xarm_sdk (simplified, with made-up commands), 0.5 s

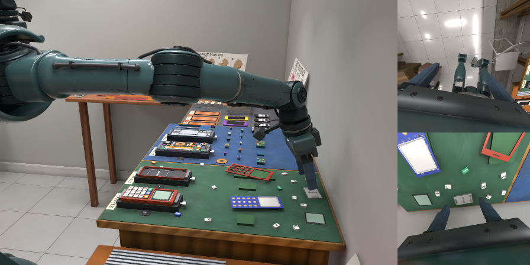R 421 -711 47, 13 -27 -96, 89 46 -1, 68. L 313 162 269, 0 0 -100, 0 -100 0, 110. Base. Camera -349 -828 428, 83 44 -34, 47 -88 0
right.set_servo_cartesian([421.2, -710.5, 46.6, -179.4, 17.2, 117.6])
right.set_gripper_position(524)
left.set_servo_cartesian([313.5, 161.7, 269.2, 179.9, 0.0, 0.1])
left.set_gripper_position(850)
base.move(0.0, 0.0, 0.0)

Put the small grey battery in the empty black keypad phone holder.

right.set_servo_cartesian([424.9, -719.5, 41.8, -179.9, 18.1, 116.4])
left.set_servo_cartesian([313.3, 161.9, 269.2, 179.9, 0.0, 0.1])
